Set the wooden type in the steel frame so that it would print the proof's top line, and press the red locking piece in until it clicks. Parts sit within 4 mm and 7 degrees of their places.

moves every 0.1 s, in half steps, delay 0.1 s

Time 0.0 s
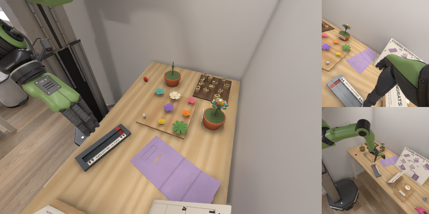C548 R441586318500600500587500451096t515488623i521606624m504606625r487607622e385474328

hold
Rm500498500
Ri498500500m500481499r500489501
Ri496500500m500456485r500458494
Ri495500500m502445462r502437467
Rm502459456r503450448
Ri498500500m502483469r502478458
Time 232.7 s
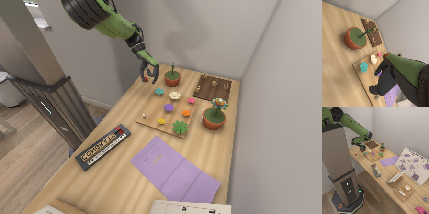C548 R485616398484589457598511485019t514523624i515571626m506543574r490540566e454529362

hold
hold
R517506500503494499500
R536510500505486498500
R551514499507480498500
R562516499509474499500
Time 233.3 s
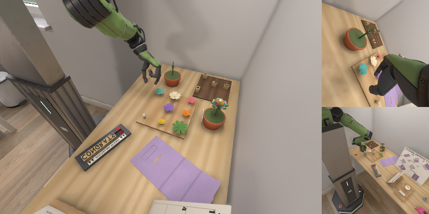C548 R490618398487590458599511492019t514523624i515571626m506543574r490540566e457527362

R570514499511470498500
R574508501511470498500
R571504502511468500500
R571500504511468500500
R569494503511468500500
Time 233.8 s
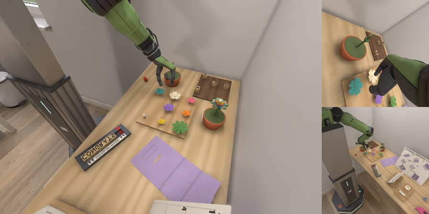C548 R509621398499594465597509521019t514523624i515571626m506543574r490540566e467519362

R568490505510466501500
R566486506508466501500
R561482507508468501500
R557478507508468503500
R554476510508468503500
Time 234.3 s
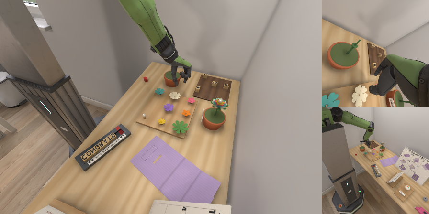C548 R527618399507596474586508551019t514523624i515571626m506543574r490540566e477509365

R551472512508466503500
R549470511507466505500
R545466512507468505500
R540462512505468504500
R536458511505466504500
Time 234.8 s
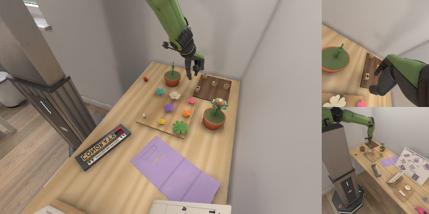C548 R539611402510598482568506573019t514523624i515571626m506543574r490540566e483502369

R532456511504468506500
R526458511504472506500
R521460512504474506500
R516468508503480503500
R509476505501486503500
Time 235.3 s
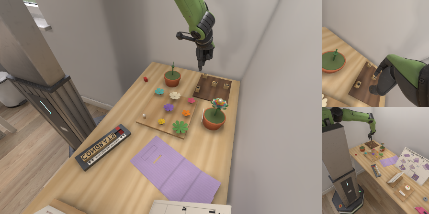C548 R548599405510599489544506590019t514523624i515571626m506543574r490540566e489495375

R503486503501492503500
R501494503
hold
hold
hold
R500502500
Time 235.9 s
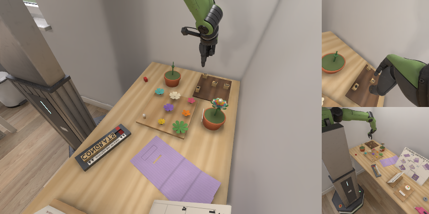C548 R549596406509599491538505593019t514523624i515571626m506543574r490540566e491493377

R500512500e500514500
R500526500e500528500
R500540500e498540499
R500550500e497548497
R500558500e494554494
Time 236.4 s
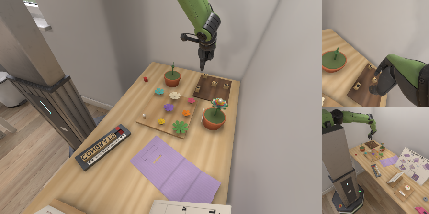C548 R549604406509599491538505592019t514523624i515571626m506543574r490540566e491502376

R502554501e496552494
R502548501e498546499
R504546501e500544500
R504548501e498544499
R502548501e498546499
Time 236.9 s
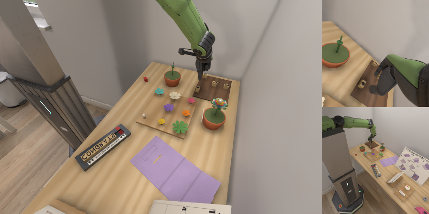C548 R549617406510599491538505592019t514523624i515571626m506543574r490540566e490515376

R502548501e498546499
R502548501e498546499
R502544501e500544500
R504536501e503538503
R504524501499498502500e505526504
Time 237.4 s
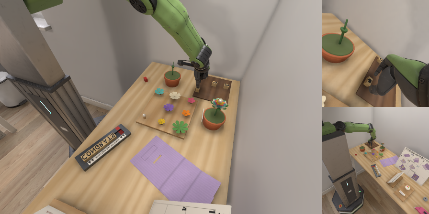C548 R549628406509599491538505592019t514523624i515571626m506543574r490540566e490525376

hold
hold
hold
hold
hold
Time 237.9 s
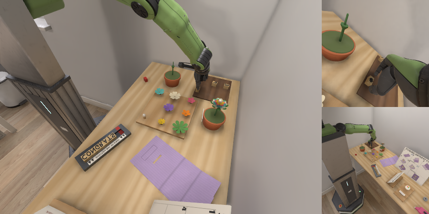C548 R549630406509599491537505593019t514523624i515571626m506543574r490540566e491528377

R501508504501502496500
R502512507503504491500
R501514504503504491500
R499512502500504494500
R497514501499502496500
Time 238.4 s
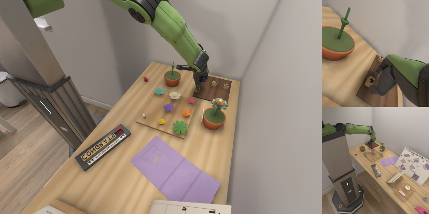C548 R550633407515599492540502592019t514523624i515571626m506543574r490540566e489531375

R499512502500502494500
R499512502500502494500
R498510499499502496500
R498508499
hold
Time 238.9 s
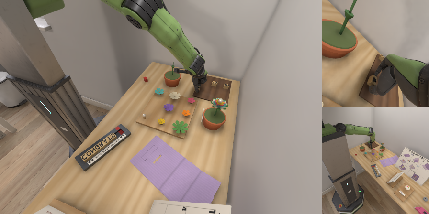C548 R550636407518598491542500591019t514523624i515571626m506543574r490540566e487534374

hold
hold
Rt501505500i500494500
hold
Ri500493500
Rt500504500i500493500
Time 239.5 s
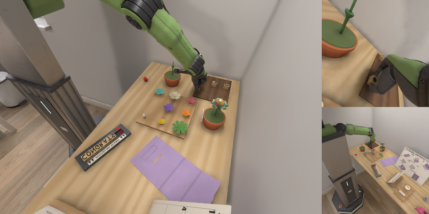C548 R550636407519598491542500591013t515527624i515566626m506543574r490540566e487535373

Rt500502500i500496499
Rt500506498i501493497m500500498r500500498
Rt500508498i501493497m500500497r500500497
Rt501510498i501492498m500500497
Rm500500497r500500497
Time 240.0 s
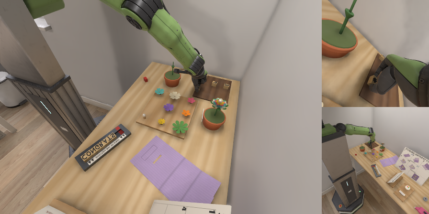C548 R550636407519598491542500591012t515527624i515564625m507544571r490540563e487535373

Rt501508498m500500497r500500497
Rm500500497
R500494500m500500497r500500497e500496500
R500482500e500482500
R499466502m500500497r500501498e500468500
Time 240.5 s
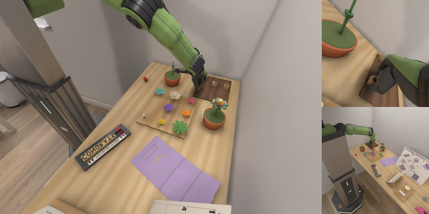C548 R550635407518598491542500591011t515528624i515564626m507544567r490540559e487534374

R497458501e500460500
R497462501e498464499
R498478499m500501499r499501499e498478499
Re498494499
hold
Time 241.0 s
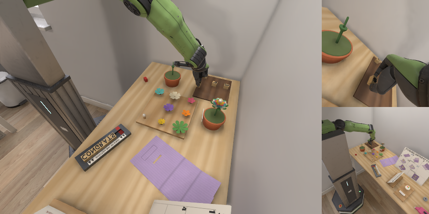C548 R549627407518598491542500591012t515528624i515564626m507545564r490542557e487525373

hold
hold
hold
R501490522499498497500
R504482544497498497500
R502476566495498496500
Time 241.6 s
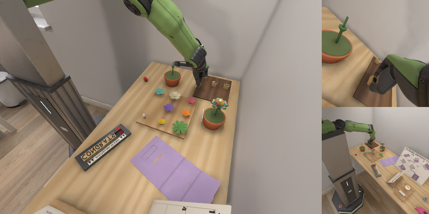C548 R550626408519598491541500591012t515528624i515564626m507545564r489542557e487525374

R497474580496500494500
R492474584496502492500
R485474579496504492500
R481480565498508493500
R479484552499512491500
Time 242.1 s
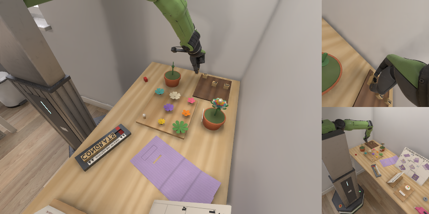C548 R548619430525596487543501590012t515528624i515564626m507545564r489542557e494516382

R479486541501516490500
R479484535504518489500
R477482528504520489500
R474482525504522489500
R474482520504522489500
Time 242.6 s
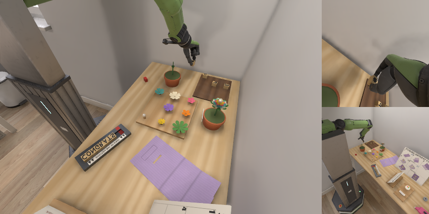C548 R543615440531594484555496583012t515528624i515564626m507545564r489542557e494516382

R475478517503524491500
R474474514503524491500
R473472512504524489500
R471468509504524489500
R470464506503522491500
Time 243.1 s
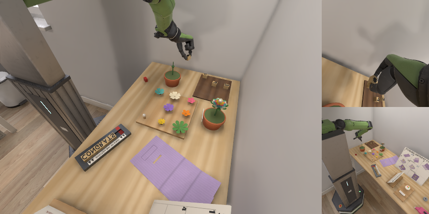C548 R537609444536591479572487568012t515528624i515564626m507545564r489542557e493520381

R469462504503520491500
R469458504501520490500
R468454501502520488500
R465450498502518488500
R462442495500518487500
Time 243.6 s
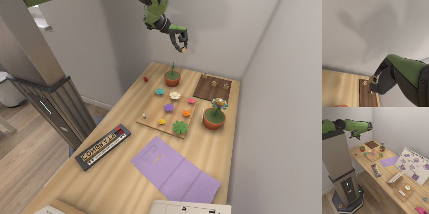C548 R527596445541588474583477551012t515528624i515564626m507545564r489542557e493520382

R462438493501518485500
R465440492501516485500
R470448489500512489500
R476458489499510491500
R484470492498506493500
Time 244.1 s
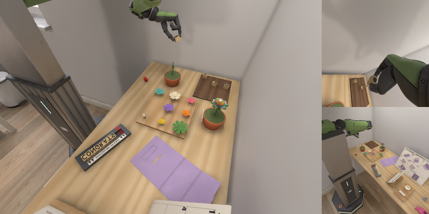C548 R518581443547583469586466539012t515528624i515564626m507545564r489542557e494518384

R491484495
hold
hold
hold
B500500495
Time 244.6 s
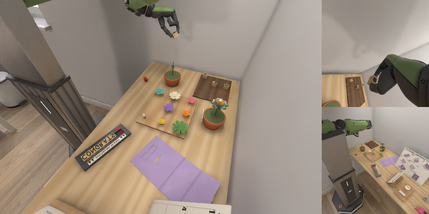C548 R517578442548581467586465538012t515528624i515564626m507545564r489542557e495518384

B500500482
R500500500500502500500 B500500463
R499500496 B500500448
B500500441
B500500444
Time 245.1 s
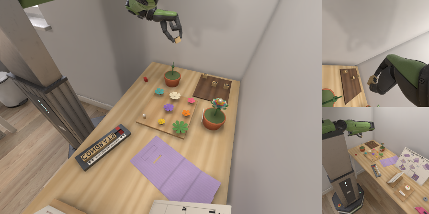C548 R519578421542581460590465524012t515528624i515564626m507545564r489542557e489518367

B500500455
B500500473
B498500489
R501500504 B491500488
B481500474
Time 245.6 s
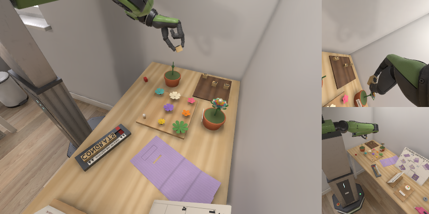C548 R518578406538581456592465515012t515528624i515564626m507545564r489542557e482518354

R496498494 B470501456
B461502443
R493498491 B455503435
R497498497501500498500 B452503432
B453503434
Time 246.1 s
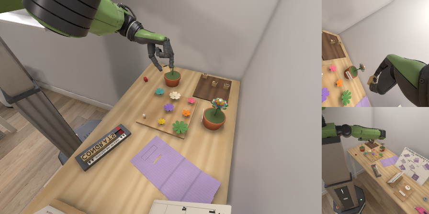C548 R498578358528581449593465495012t515528624i515564626m507545564r489542557e452518316

R499498504 B457502439
B463502448
B471501459
B482501474
R506500506
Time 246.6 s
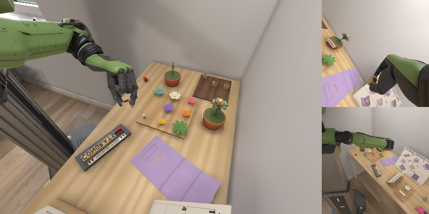C548 R474578324519582445591464479012t515528624i515564626m507545564r489542557e424518292

hold
hold
R501500503
R496498499500500500500
hold
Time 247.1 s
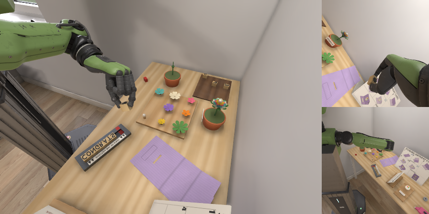C548 R474578324519581445591465478012t515528624i515564626m507545564r489542557e421518290

hold
R501502503
hold
hold
R496508494502504501500
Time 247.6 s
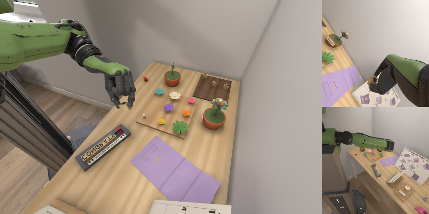C548 R474578323519582445591465478012t515528624i515564626m507545564r489542557e421518290

R495520490506510502500
R494534487509514503500
R491542488513516505500
R487550489515518505500
R484556492515520505500
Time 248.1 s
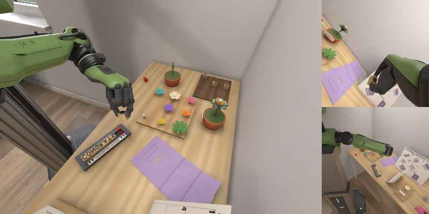C548 R471586321510586450589470465012t515528624i515564626m507545564r489542557e415527289

R482558498517520506500
R480560503516518508500
R478562509516518508500
R478564515518516509500
R475566523518516509500
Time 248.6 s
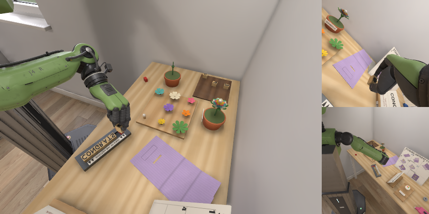C548 R465605322495594465582484445012t515528624i515564626m507545564r489542557e402548295

R475566527518516510500
R473566535519514511500
R471564541519512511500
R473558541518512509500
R478548539516510508500
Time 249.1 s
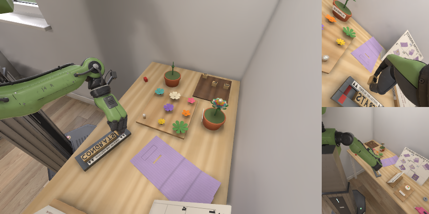C548 R458621331483597482575501434012t515528624i515564626m507545564r489542557e395561304

R482538534513506507500
R486528527509504505500
R492514516505504504500
R495506507
Rt499508498
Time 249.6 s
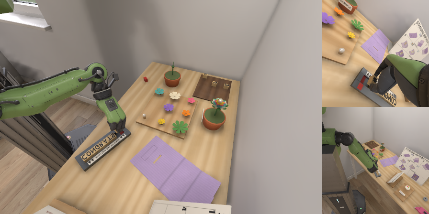C548 R454629339478597491571510430012t515528624i515564626m507545564r489542557e390569312

hold
hold
R500502500
R500504500500498500500
R500510500t502508499
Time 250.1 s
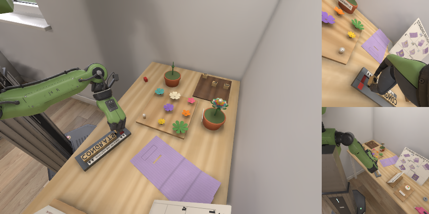C548 R454630339478597491571510430012t514528624i515564626m507545564r489542557e390569312

R499514497502500501500
R499516497
R499514497502500501500
R498512499
R500508500
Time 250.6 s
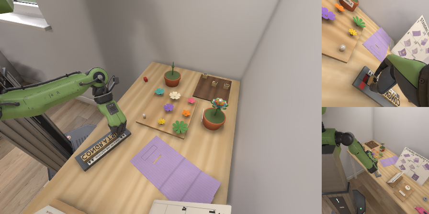C548 R454634338477597493571512431012t515528625i515564626m507545564r489542557e389570313

R501506498
R503504499
R503504497
R503502497
R501502498
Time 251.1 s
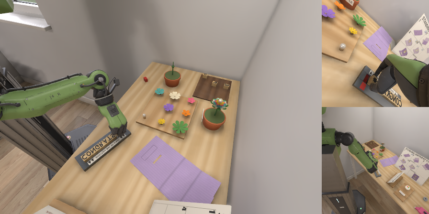C548 R454635338477597493571512431012t515528625i515564626m507545564r489542557e389570313

R501502498501500498500
R499504497
R497506497501500498500
R494506498503500499500
R496506499
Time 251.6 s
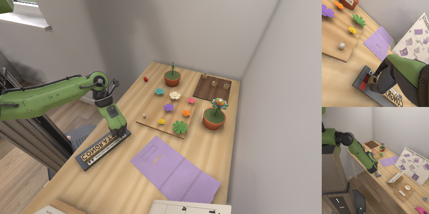C548 R454636337478597494571512431012t515527625i515564626m507545564r489542557e389570313

R498504499
hold
hold
Rt500504499i500496499
Rt500501500i500501500
Rt500499500i500502500
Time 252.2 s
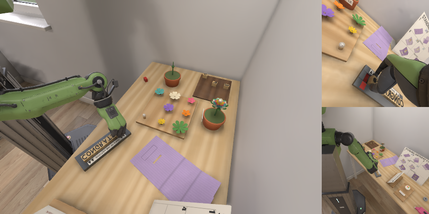C548 R453636337479598494572512431013t515527625i515564625m507545564r489542557e388569312

Rt500498500i500503500
Rt500497499i500505500
Rt500496499i499508500m500500502r500499502
Ri499509501m500499505r500499505
Rt500499500m500499506r501498506
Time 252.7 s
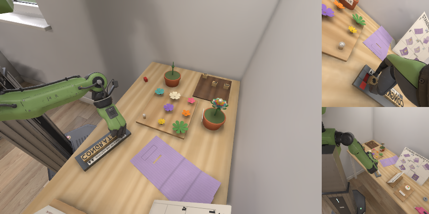C548 R453636337478597494572512431018t515522624i515567624m507545565r489542558e388569312

R500502500t500501500i500507501m500500503r501499505
R500498500500500500500i500507501m499500502r500499504
R501496498i500507501m499500502
R500492500m500500504
R499488502498500499500i500498500m500500502
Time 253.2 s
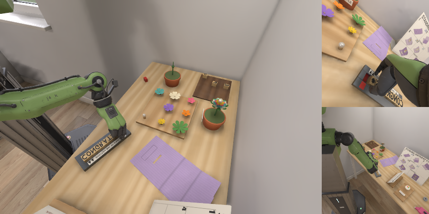C548 R453636337479598494572511431022t515522624i515575626m506544571r490540565e388569312

R499488502i500495499m500500502
R499490502
R500492500
R500492500i500499500m500500501
R500490500499500497500
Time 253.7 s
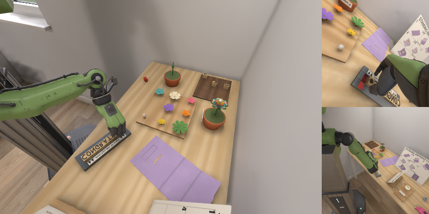C548 R453633337479598493572510431020t515523624i515571625m506543574r490540566e389568311

R500490500
R500490500
R500490500
R499492502
R502492501498502499500
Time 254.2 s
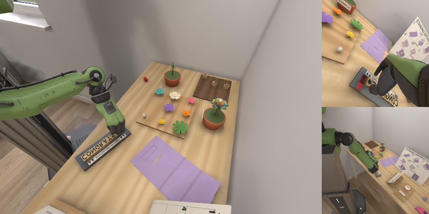C548 R453630337480598492572509431020t515523624i515571625m506543574r490540566e389567310

R508492496499504497500
R515494493498510495500
R524496487498516493500
R533496484500520489500
R541494480498524487500
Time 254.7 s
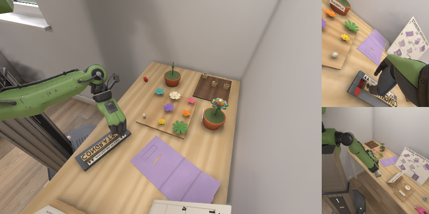C548 R457629335484598493565505425020t515523624i515571625m506543574r490540566e393567310

R544494477499526485500
R545494475499528485500
R545494474500530483500
R547490470500532483500
R544490471500530483500
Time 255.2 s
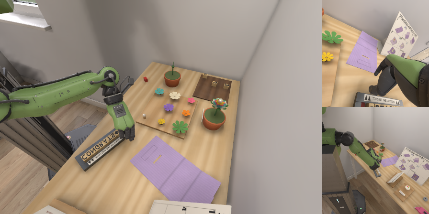C548 R469628329495600494546497411020t515523624i515571625m506543574r490540566e399567312

R538490475499524485500
R528490480500520489500
R519492483499516491500
R512494489500508494500
hold
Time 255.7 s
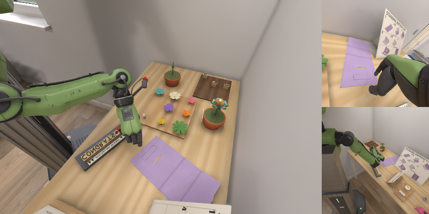C548 R479625323507600493524492403020t515523624i515571625m506543574r490540566e406566314

R501498498500500500500
hold
hold
B496500502
B485500507
B470500516
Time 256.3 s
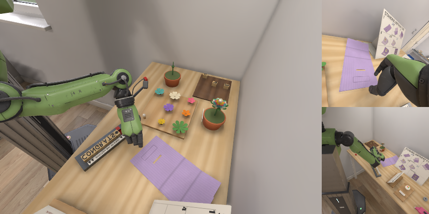C548 R478625322507599493523491403020t515523624i515571625m506543574r490540566e403566312

B456498529
R494496500 B447497537
B443497536
B445497532
B453497528
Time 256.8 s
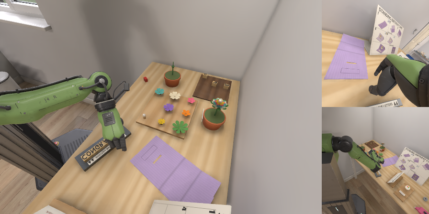C548 R461625318508600494531492405020t515523624i515571625m506543574r490540566e387566303

B465497522
B480498513
R503502503 B493498506
B500498508
R504502501 B501498519
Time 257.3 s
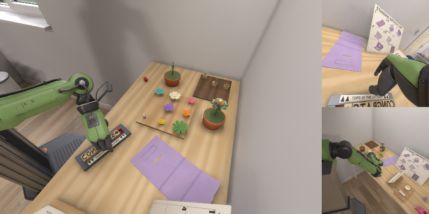C548 R454625319508599494536492407020t515523624i515571625m506543574r490540566e383566301

B501498532
B500498542
R499498502 B499498552
B499498561
R501500503 B500498568
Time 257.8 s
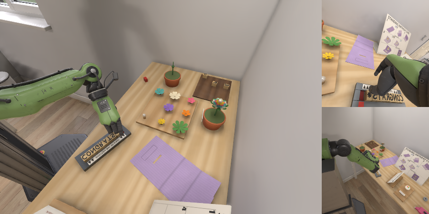C548 R460625341509600496550492414020t515523624i515571625m506543574r490540566e393566314

B500498573
R499498502 B500498576
B500498577
B501498577
B501498575
